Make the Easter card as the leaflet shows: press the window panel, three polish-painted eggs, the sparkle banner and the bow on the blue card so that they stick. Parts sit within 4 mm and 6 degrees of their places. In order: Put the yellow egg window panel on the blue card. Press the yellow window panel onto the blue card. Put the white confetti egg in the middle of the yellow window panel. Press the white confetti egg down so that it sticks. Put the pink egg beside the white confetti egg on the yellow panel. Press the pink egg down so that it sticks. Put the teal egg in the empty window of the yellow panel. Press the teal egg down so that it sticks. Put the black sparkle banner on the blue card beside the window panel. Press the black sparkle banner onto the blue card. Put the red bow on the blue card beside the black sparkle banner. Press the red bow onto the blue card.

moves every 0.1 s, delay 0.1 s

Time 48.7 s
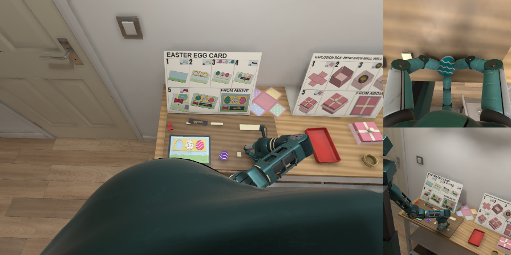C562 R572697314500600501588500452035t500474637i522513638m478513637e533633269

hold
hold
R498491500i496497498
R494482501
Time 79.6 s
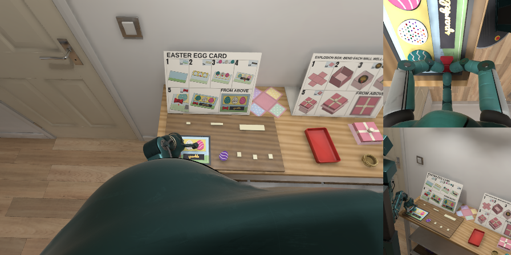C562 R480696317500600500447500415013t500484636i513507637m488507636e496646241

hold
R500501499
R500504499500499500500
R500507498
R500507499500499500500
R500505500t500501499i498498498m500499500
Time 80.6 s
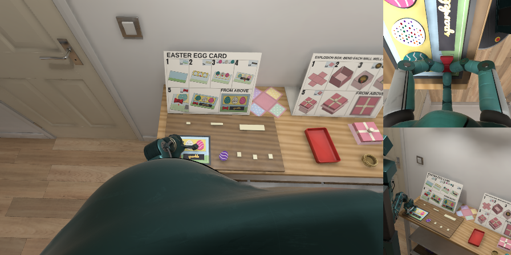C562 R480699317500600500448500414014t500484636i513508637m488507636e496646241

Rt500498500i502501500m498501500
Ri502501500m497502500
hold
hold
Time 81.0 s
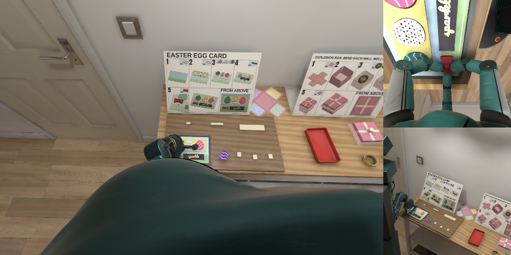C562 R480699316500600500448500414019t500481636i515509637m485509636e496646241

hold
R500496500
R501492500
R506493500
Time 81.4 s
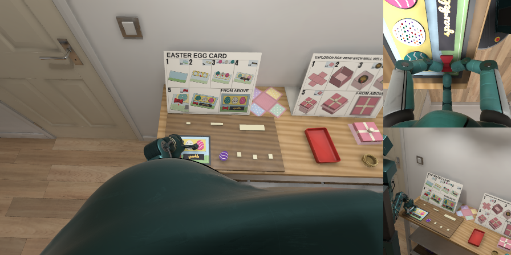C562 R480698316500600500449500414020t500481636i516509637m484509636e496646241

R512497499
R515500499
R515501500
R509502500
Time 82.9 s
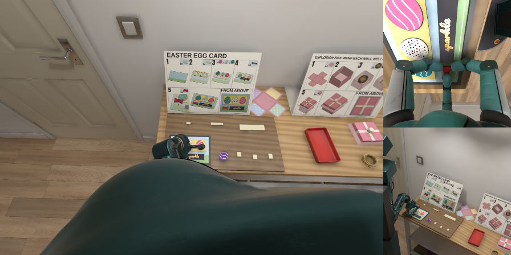C562 R486699317499600501449500414019t500481636i516509637m485509635e497646238

R502496500m497502505
R501487499t500497501i503502500m494504506
R497475499t500492501i508504500m490506502
R494465497t500487500i512507500m489507498
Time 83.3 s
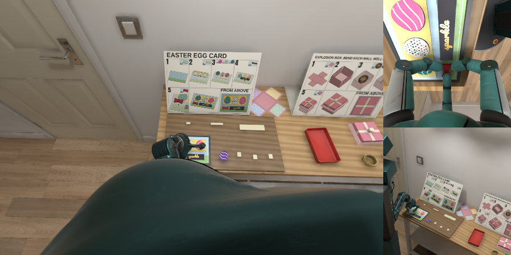C562 R486695316500600500448500414024t500480636i517510637m481511640e496646238

R489460493t500486505i515509507m487508504
R484459490t500483514i514508514m486508513
R482462489t500483515i516509515m486508513
R481467490t500482510i516509509m485509508
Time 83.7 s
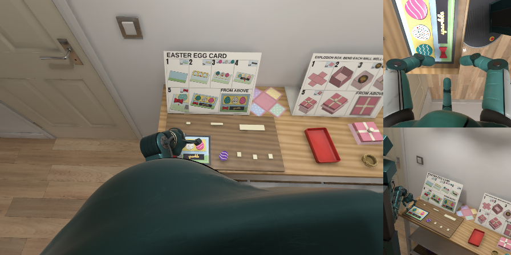C562 R481677313500600501449501414063t500461646i534520647m465520648e496646241

R484475492t500485503i516509503m485509502
R489483494t500484500i516509500m484509500
R494491496t500481499i516509500m484509500
Rt500481500i516509500m484509500
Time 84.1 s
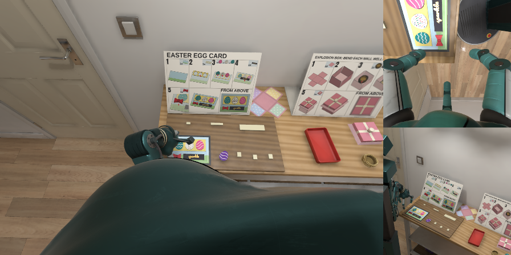C562 R475668309500600501448500414105t500440653i553531653m447531652e494646246

Rt500482501i516509500m484509500
Rt500488501i512507500m487507500
Rt500492500
Rt500494499
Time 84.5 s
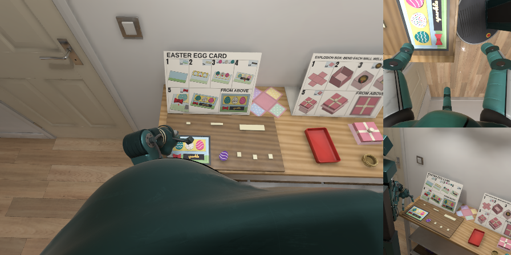C562 R475667309500600500448500414148t500419653i572541653m428542652e493646247

Rt500498499
hold
hold
hold
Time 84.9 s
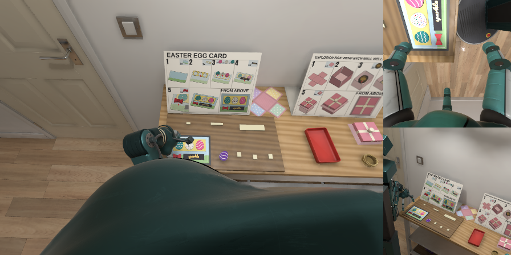C562 R475667309500600500448500414148t500416652i573542653m427542652e493646247

hold
hold
hold
hold
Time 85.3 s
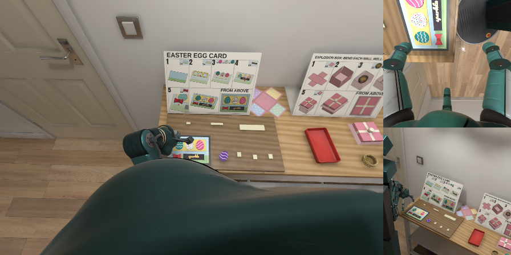C562 R475667309500600500448500414148t500416652i573542653m427542652e493646247

hold
hold
hold
hold
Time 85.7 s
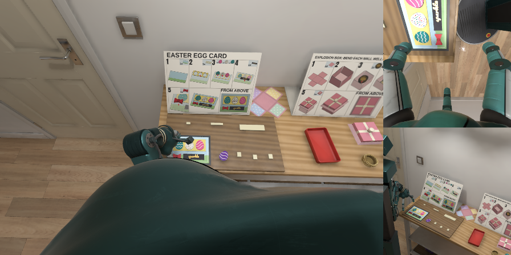C562 R475667309500600500448500414148t500416652i573542653m427542652e493646247

done
